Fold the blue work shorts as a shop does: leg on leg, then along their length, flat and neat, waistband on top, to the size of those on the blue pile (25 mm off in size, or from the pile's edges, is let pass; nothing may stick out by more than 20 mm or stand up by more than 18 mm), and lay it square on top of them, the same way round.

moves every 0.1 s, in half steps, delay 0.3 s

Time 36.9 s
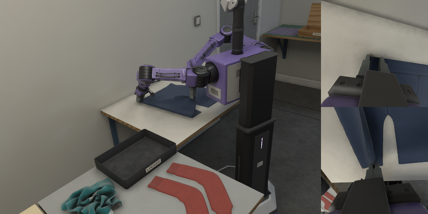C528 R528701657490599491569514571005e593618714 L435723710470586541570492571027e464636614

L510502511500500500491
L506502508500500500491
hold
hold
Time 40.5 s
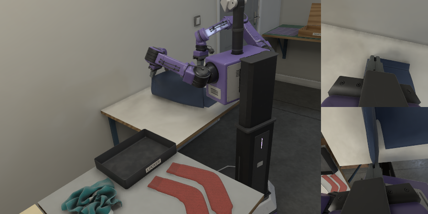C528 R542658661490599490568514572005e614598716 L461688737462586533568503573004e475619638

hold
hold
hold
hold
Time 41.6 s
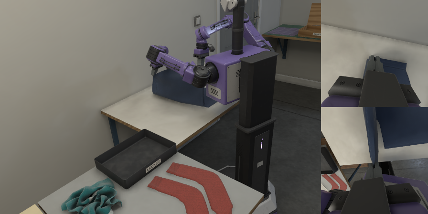C528 R542656662490599490568514572005e616598716 L463686739462587532568503573004e477618640

R512504509 L507502506500500502500
R517506515498500501500 L510502509
R520506520e521514522 L512502511
R523508522498498501500 L512502511500498502500
R523510522 L511504513498498501500
R525512523498498501500 L513504514
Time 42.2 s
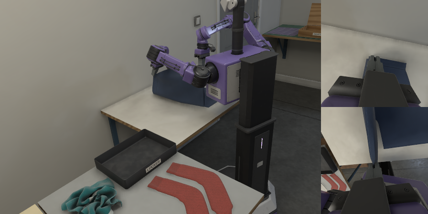C528 R544656663490599490568514572005e617598717 L464686740461586532568504573004e477618641

R527514525 L513506514497500503500
R528516526497500503500 L515506514
R530518528 L517508515
R530520528497500503500e538524528 L516508517500498502500
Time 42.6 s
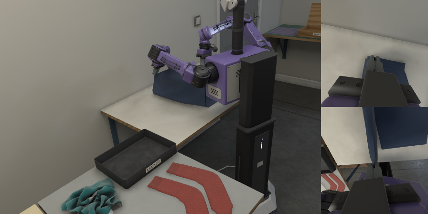C528 R547658666489599489568515572005e621600721 L465687742460586531568505573004e479618644

R532520529497498503500e540528529 L516508517498498501500
R531522531497498503500e542530529 L516510517
R533524533497498503500e545530526 L516510517497500503500
R533526533497498503500e547530525 L518512517
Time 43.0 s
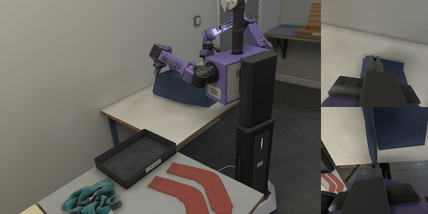C528 R552661671487598488567517572005e627603725 L468688744459586530568506573004e481618647

R533528531497498503500e550532523 L518512517499500504500
R533530533497498503500e552534522 L518514519
R535530534497500503500e553536520 L516514519498498501500
R535532534495500503500 L518516519498498501500
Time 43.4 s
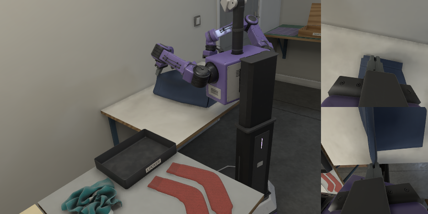C528 R557665676485598486566521572005e634607730 L471690747458586529567508574004e484619651

R535532534495500505500 L518516519497498503500
R535534534495498505500 L520516520
R535536534497498505500 L518516517
R537538534497498505500 L518518517498500501500
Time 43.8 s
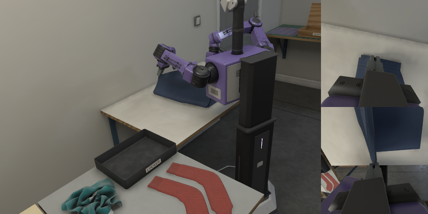C528 R562670682483597484565523572005e643613733 L473692750457586527566509574004e486621655

R535538534497498505500 L518518517498500501500
R534540536495498505500e563550504 L518520519e517522523
R534542536495498505500e562550499 L518520519499500504500
R534546536495498505500e561556497 L518524519
